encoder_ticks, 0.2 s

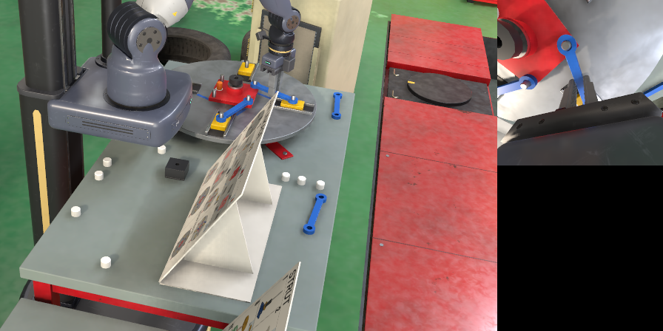R joints -46 51 92 1 37 -111, 366 321 80, -1 0 -100, 39 92 0, 15. Torso joints 584. Base. Camera 546 -1459 1011, -11 82 -56, 98 19 9
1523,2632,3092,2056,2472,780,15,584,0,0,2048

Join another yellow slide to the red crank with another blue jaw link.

1522,2635,3086,2053,2481,783,25,585,0,0,2048
